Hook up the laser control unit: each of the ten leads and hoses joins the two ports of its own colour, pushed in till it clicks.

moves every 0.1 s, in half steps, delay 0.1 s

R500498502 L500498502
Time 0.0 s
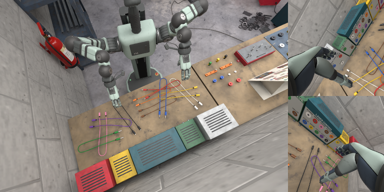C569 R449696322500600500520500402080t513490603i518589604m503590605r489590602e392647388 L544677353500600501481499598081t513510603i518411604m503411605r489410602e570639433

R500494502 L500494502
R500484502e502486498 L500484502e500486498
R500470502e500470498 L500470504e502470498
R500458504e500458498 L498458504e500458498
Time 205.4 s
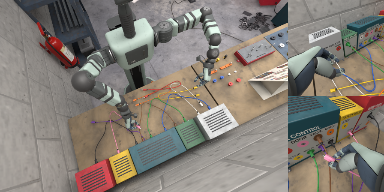C569 R478733283563577488438540432003t513529604i514550605m506538553r491536547e439625318 L575712350444581480467500595012t512478604i513443605m506464562r492466555e589668452

R563516478508558490500
R547518479504542492500
R530518483502526494500t504524490i504476489
R518514488500512498500t503516494i502484493m500500499r500501500
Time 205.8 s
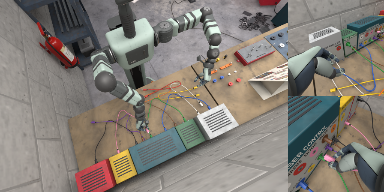C569 R491736278559574468421546461003t513529604i514550605m506538553r491536547e453633318 L575712350444581480467500595012t512478604i513443605m506464562r492466555e589668452

R508508494500504500500t503511497i501488496
Rt503511496
Rt502512496
hold
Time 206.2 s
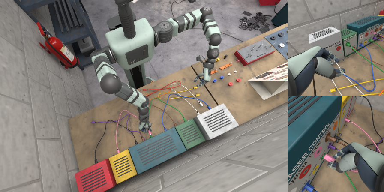C569 R494738277558574466419547464004t514528604i513551605m506538552r491537547e455634318 L575712350444581480467501595012t512478604i513443605m506464562r492466555e589668452

hold
hold
hold
R494498500
hold
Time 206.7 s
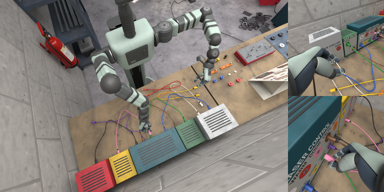C569 R493738277558574466419547464003t514528604i513551605m506538552r491537547e454634318 L575712350444581480467500595012t512478604i513443605m506464562r492466555e589668452

hold
hold
R500500496
R502502492
R504502488
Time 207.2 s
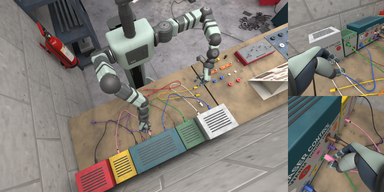C569 R493738276558574466419547464003t514528604i513551605m506538552r491537547e454635318 L575712350444581480467500595012t512478604i513443605m506464562r492466555e589668452

R504500486
R502500488t500511496i502487495
R502498492
R500498494
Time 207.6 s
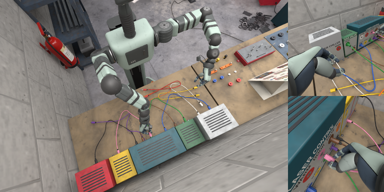C569 R495739273558574466419547464004t514528604i513551605m506538552r491537547e455636317 L575712350444581480467500595012t512478604i513443605m506464562r492466555e589668452

R500498494
R500498494
R500498492t502514495i502487495m500500501
R500496490t503517495i503484494
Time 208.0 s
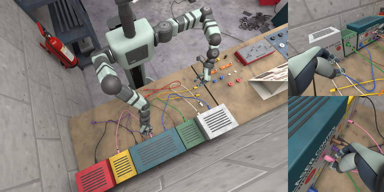C569 R495738272558574467419547464004t512528604i513551605m506538552r491537547e455636317 L575712350444581480467501595012t512478604i513443605m506464562r492466555e589668452

R502494488t504519493i503481492
R504494488t505521492i504478491
Rt507523490i505475488
Rt507525489i505473487
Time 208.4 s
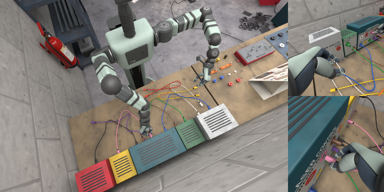C569 R495738271558575467419547464003t510529604i513551605m506538553r491537547e455637317 L575711350445581480467501595012t512478604i513443605m506464562r492466555e589668452

Rt508525489
Ri506473486
Rt508524489
R506492492
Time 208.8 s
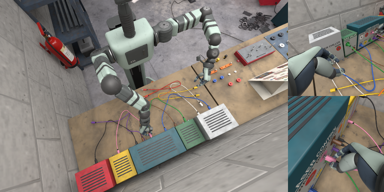C569 R495738271558575467419547464002t510530604i513551605m506538553r491537547e455637317 L575712350444581480467501595012t512478604i513443605m506464562r492466555e589668451

R506488492
R508486492
R508488490
R510490490
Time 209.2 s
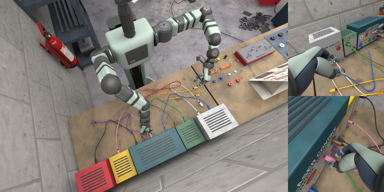C569 R495737272558575467419547464002t512530604i513551605m506538553r491537547e455636317 L575712350445581480467501595012t512478604i513443605m506464562r492466555e589668451

R508494488
R506496486
R504500486
R502500488
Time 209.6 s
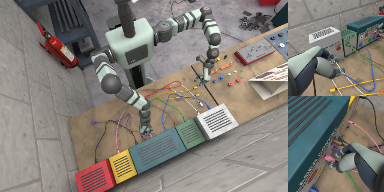C569 R496737271558575467419547464002t513530604i513551605m506538553r491537547e455636317 L575712350444581480467501595012t512478604i513443605m506464562r492466555e589668451

hold
hold
hold
R504494488
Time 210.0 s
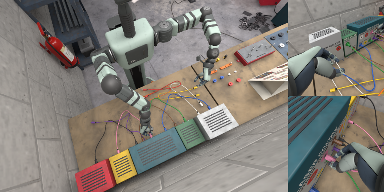C569 R496738271558575467419547464002t513530604i513551605m506538553r491537547e455637317 L575712350444581480467501595012t512478604i513443605m506464562r492466555e589668451

hold
hold
hold
R506494486t508528486i507470484
R506494480t508531483i508467480
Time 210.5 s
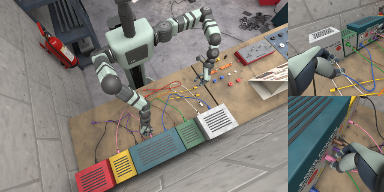C569 R496738271558575468419547464002t512530604i513551605m506538553r491537547e455637317 L575712350445581480467501595012t512478604i513443605m506464562r492466555e589668451

R509494476t508532482
R509496478i508466479
R508492480t505532482
hold
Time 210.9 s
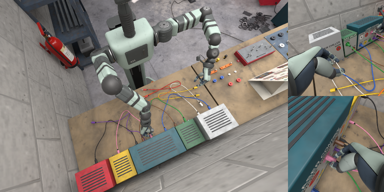C569 R496738270558575468419547465001t511531603i513552605m506538553r491537547e456638317 L575711351445581480467501595012t512478604i513443605m506464562r492466555e589668451

hold
hold
R504494486t506525488i505472486
R504494488t502509497i501490497
R502496492498500498500t501500500i499500500
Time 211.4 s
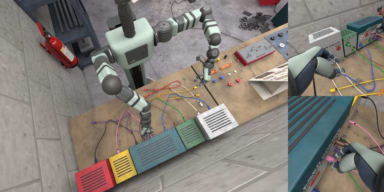C569 R497738269558575467419547465002t508531603i513553606m506538553r491537547e456637317 L575712350444581480467501595012t512478604i513443605m506464562r492466555e589668451

R500498494500500498500t501499500i500500499
R496498500t501499500i500499499
R492496508500500500500t501499500i500499500
R486490514500502500500t501497500i500502500
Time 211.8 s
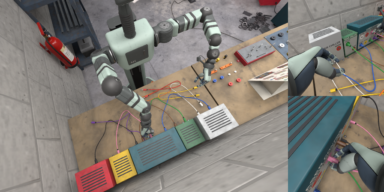C569 R497738269558575468419548465005t509529603i513555605m506538553r491537547e455637317 L576712350444581481467500595012t512478604i513443605m506464562r492466555e589668452

R480482515500506502500t502494500i500504500m500499502r500499502
R470474519498518504500t503493501m500499503r500499504
R459472527498530508500t503495501i500501500m500498506r500499504
R445474535498544512500t502498501i500499500m500499506r500499504
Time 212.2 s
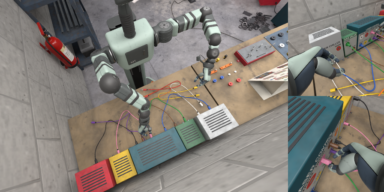C569 R490733273551576460414545475013t511522604i513558605m506537556r491536550e454632319 L575712350444581480467501595012t512478604i513443605m506464562r492466555e589668452

R429482542498556516500m499500505r501499504
R411492542498560518500r501499504
R399500540498560516500m500500502r500499503
R391508535500558516500m500500502r500499502
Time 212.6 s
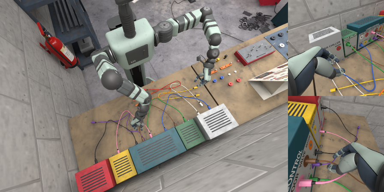C569 R471731281520579443407534514012t512522605i513557605m505536561r492534554e456631321 L576712350444581480467500595012t512478604i513443605m506464562r492466555e589668452

R387514533502554516500
R385518529504550514500
R387522527506548512500
R387524527506548512500
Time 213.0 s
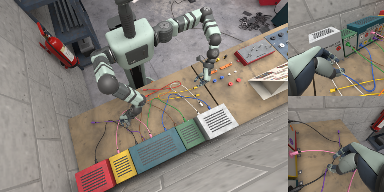C569 R446735287489581443416524549012t512522605i513557605m505536562r492534555e450635315 L575712350444581480467500595012t512478604i513443605m506464562r492466555e589668452

R385526525508548512500
R387530521508546510500
R389532519508546510500
R389536519510548510500
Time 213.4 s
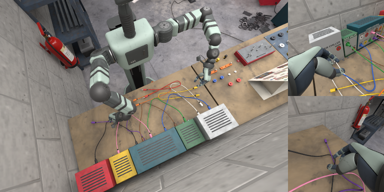C569 R422741292464582455437514576012t512522605i513557605m505536562r492534555e438642309 L575712350444581480467501595012t512478604i513443605m506464562r492466555e589668452

R387540519512550508500
R396542515512550506500
R398546513512552508500
R410550512512548506500
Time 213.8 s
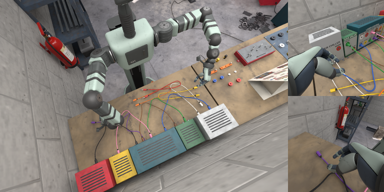C569 R398751295446582480470503595012t512522605i513557605m505536562r492534555e426654304 L575712350444581480467501595012t512478604i513443605m506464562r492466555e589668452

R422552510512544504500
R442544509508532502500
R458538507506522502500
R476528503502512502500
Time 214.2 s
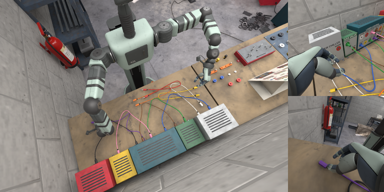C569 R385761298442581501496496600012t512522605i513557605m505536562r492534555e422669303 L575712350445581480467500595012t512478604i513443605m506464562r492466555e589668452

R488520502
R496508502500500500500
hold
hold
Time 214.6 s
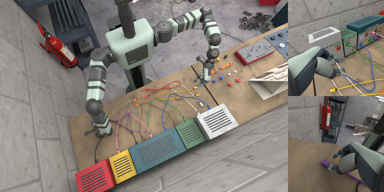C569 R383763298442581503498495600012t512522605i513557605m505536562r492534555e422673303 L575712350444581480467500595012t512478604i513443605m506464562r492466555e589668452

hold
hold
R500500502
hold
R500500502
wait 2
R500506502
R500512502
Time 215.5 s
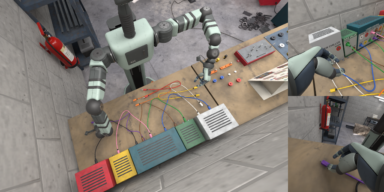C569 R384764298442581503498495600012t512522605i513557605m505536562r492534555e422673303 L575712350444581480467500595012t512478604i513443605m506464562r492466555e589668452

R496518500
R494524500
R492524502
R492520502498500500500
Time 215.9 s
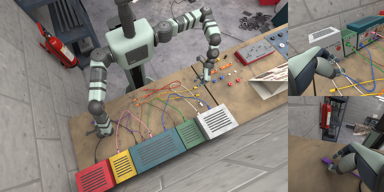C569 R383769298442581503498495600012t512522605i513557605m505536562r492534555e423678304 L575712350444581480467500595012t512478604i513443605m506464562r492466555e589668452

R494514502
R496510502t500502500i500498500
R496506500t500505500i500495500
Ri500495500
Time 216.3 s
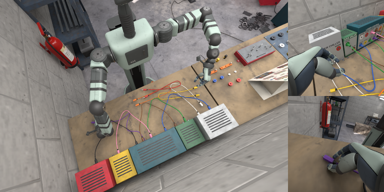C569 R383771297441581502498496600010t513524604i513556605m505536562r492534555e423680304 L575712350444581480467501595012t512478604i513443605m506464562r492466555e589668452

R494506504t499504500i500494500
R492506504t499505500i501494500
R492498504i500497500
R494490504t499509497i502490496m500500499r500500499
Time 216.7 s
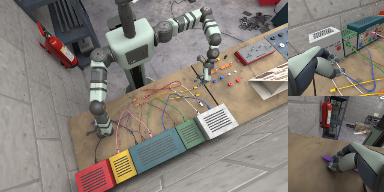C569 R382771297441581502497496600005t514526605i513551606m505536562r492534555e422680304 L575712350444581480467500595012t512478604i513443605m506464562r492466555e589668452

R496474504t501519492i503481491m500500497r500500498
R500462502t502516494i503483493
R500466502t502513496i502489496m500500497r500500497
R500476502m500500497
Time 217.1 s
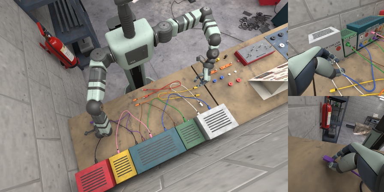C569 R382765298442581502498496600004t513527604i513550605m505537560r492534553e421674303 L575712350444581480467500595012t512478604i513443605m506464562r492466555e589668452

Rr500500498
R498496502m500500497r500500498
hold
Rm500500497r500500498
R500496502
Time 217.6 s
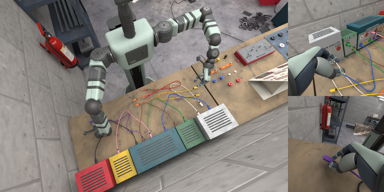C569 R382763298441581502498496600004t513527604i513550605m505537556r492534550e420673303 L575712350445581480467500595012t512478604i513443605m506464562r492466555e589668452

R502488500500498498500m500500498r500501498
R506474498500494498500
R514458494498480498500
R522444491496466498500m500501499r500501499
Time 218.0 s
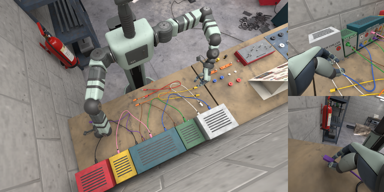C569 R383760297442582500494496600004t513527604i513550605m505537554r492535548e420666303 L575712350445581480467500595012t512478604i513443605m506464562r492466555e589668452

R534434485494452498500
R545432479492440498500
R551438471492432496500
R555446463492428494500
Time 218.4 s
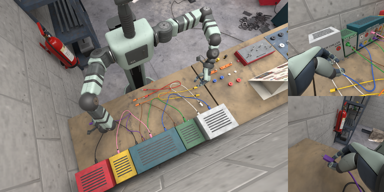C569 R391746292449582474456501590004t514527604i513550605m505538553r492535548e425648306 L575712350444581480467500595012t512478604i513443605m506464562r492466555e589668452

R559456455492426492500
R561466450494428492500
R557476441496428492500
R554486435496430490500
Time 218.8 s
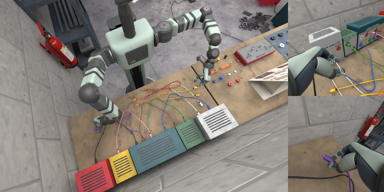C569 R405737281475582448416508554004t514527604i513550605m505538553r492535548e431636310 L575712350444581480467500595012t512478604i513443605m506464562r492466555e589668452

R548500429498428490500t502514495i502488496r500501499
R538514429498428490500
R526528425500432490500t503517494i503485494
R516540424500436490500t502519493i503482492
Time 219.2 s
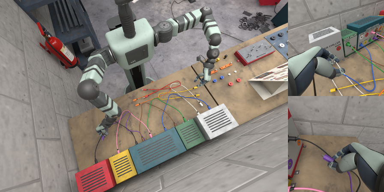C569 R417738265511582444401515503004t514528604i513551605m505538553r492536547e427635311 L575712350444581480467500595012t512478604i513443605m506464562r492466555e589668452

R504548428500444492500t502521491i503479490
R492550434500454494500t502523490i504477489
R483550446500468496500t503526488i505475488
R481550456500482496500i503474487
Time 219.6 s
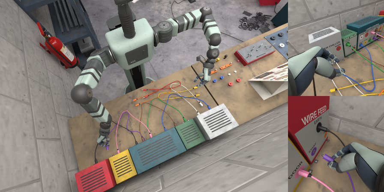C569 R419748250535581453408520466003t515528604i514550605m505538553r492536547e418643307 L575712350445581480467500595012t512478604i513443605m506464562r492466555e589668452

R481544464500492498500i505475487
R483534474
R488522484t501522491i504477490
R492514492t498515495i503483494m500500499
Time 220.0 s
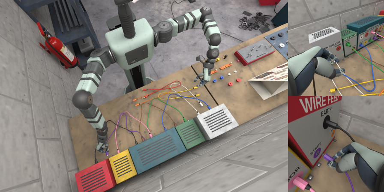C569 R416756243539581456411521460003t516528604i513550605m505538553r492536547e417651305 L575712350445581480467500595012t512478604i513443605m506464562r492466555e589668452

R494506496t498512497i502487496
Rt498512496i502486495
R498500502
hold
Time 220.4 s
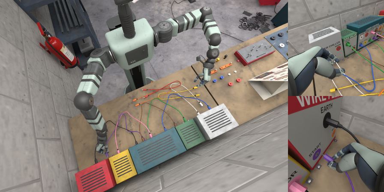C569 R415758242539581455411521460004t515527605i513550606m505538552r492536547e417653305 L575712350445581480467500595012t512478604i513443605m506464562r492466555e589668452

hold
hold
R502498496502496500500
R506498492506492502500
R506498490506492502500
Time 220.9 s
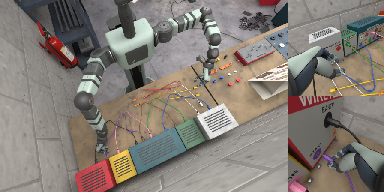C569 R416758241539582458412521458004t514527604i513550606m505538552r492536547e417653305 L575712350445581480467500595012t512478604i513443605m506464562r492466555e589668452

R506498490504492502500
R504500494
hold
hold
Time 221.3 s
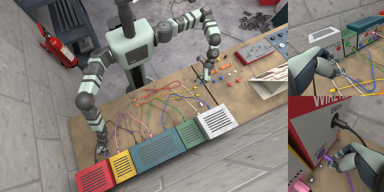C569 R417758239540583461413521456004t514527604i513550606m505538552r492536547e418653305 L575712350444581480467500595012t512478604i513443605m506464562r492466555e589668452

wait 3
R500498498
R500498496
R500500496502500500500
R500498494
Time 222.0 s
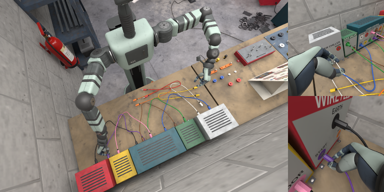C569 R417758239540583461413521456004t514527604i513550605m505538552r492536547e418654304 L575712350444581480467500595012t512478604i513443605m506464562r492466555e589668452

R502496494
R502494494t501514495i503485494
R502496494t502517494i503482493
Rt502520493i503480492
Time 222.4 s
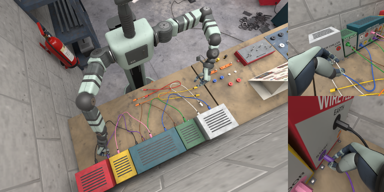C569 R417758238540584462413521456004t513527604i513550605m505538552r492536547e419654304 L575712350445581480467501595012t512478604i513443605m506464562r492466555e589668452

Rt503523491i504478490
Rt503525490i504475488
Rt504526488i500472485
hold
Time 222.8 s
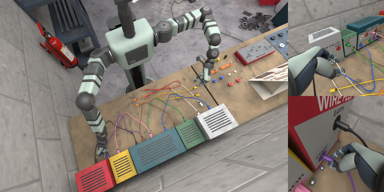C569 R417758237540584462413521456003t512528604i514550606m505538552r492536547e419654304 L575712350445581480467500595012t512478604i513443605m506464562r492466555e589668452

Ri505473486
Rt506527488
Rt506530485i506469483
R504498494t507533482i508467480
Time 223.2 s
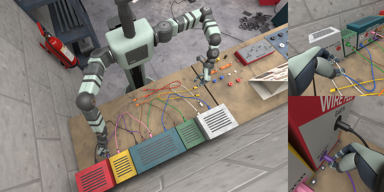C569 R418757237540584462413521456003t513528604i513550605m505538552r492536547e419654304 L575712350445581480467501595012t512478604i513443605m506464562r492466555e589668452

R510496490t507534481i508466479
R514494484
R519492478
R521492477
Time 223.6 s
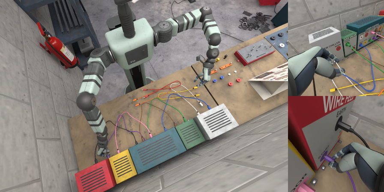C569 R418757237539584462412521457002t512529604i513550605m505538552r492536547e420654304 L575711350445581480467501595012t512478604i513443605m506464562r492466555e589668452

R521494479
R520492481
Rt506533481
hold
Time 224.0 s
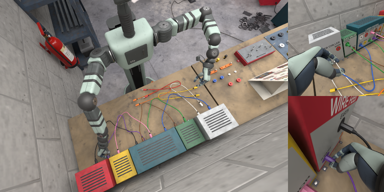C569 R419757236538585463412521457002t510530604i513551606m505538552r492536547e421655304 L575711350445581480468501595012t512478604i513443605m506464562r492466555e589668451

R518492482
Rt506525488i506471486
R516492486t503509498i502489497
R512494488t501499500i500499500
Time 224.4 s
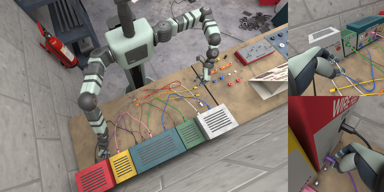C569 R419757235538584463412521457002t508530603i513552606m505538552r492536547e421655304 L575711350445581480467501595012t512478604i513443605m506464562r492466555e589668451

R508496492498498498500i500499499
R500500504502500500500t501498500i500499499
R494500510t500498500i500498499
R492498514502500500500t500496500i500500499
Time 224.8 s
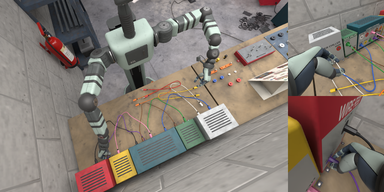C569 R420756234539584463412521457005t509529603i512556606m505538552r492536547e421654304 L575712350444581481467500594012t512478604i513443605m506464562r492466555e589668452

R492492516t501493500i500503499m500499502r500499502
R492480516t502494501m500499506r500498505
R498464518t503496501i500502500m500499507r500498506
R505450524i500499500m500500507r500498505
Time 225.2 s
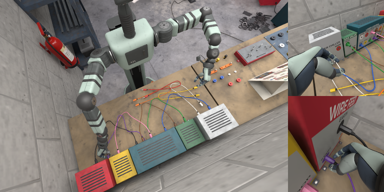C569 R419754237539585463412522457012t510523604i512558605m505536556r492535550e419649305 L575712350445581480467501595012t512478604i513443605m506464562r492466555e589668452

R515438534m500500502r500499504e506436520
R523428541502498500500t501500500m500500502r500500503
R523422547504490500500m500500502
R519422550508480500500
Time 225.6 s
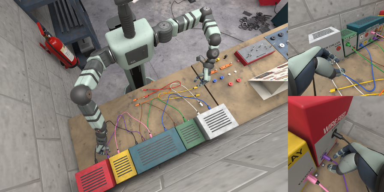C569 R422740244539585464413522456012t512522604i512557605m506536560r492534555e419634311 L575712350444581480467500595012t512478604i513443605m506464562r492466555e589668452

R519424548514464500500
R519426544518450502500
R525430543522440505500
R533432539524434509500m500500501
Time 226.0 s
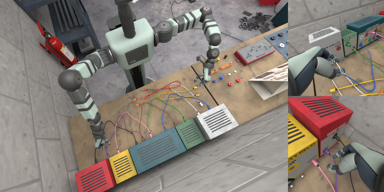C569 R427723255545588486429526435012t512522604i512557605m506536562r492534555e413618323 L575712350444581480467501595012t512478604i513443605m506464562r492466555e589668452

R541434535524430513500
R549436533522430515500
R553438533518430516500
R553440531515430520500
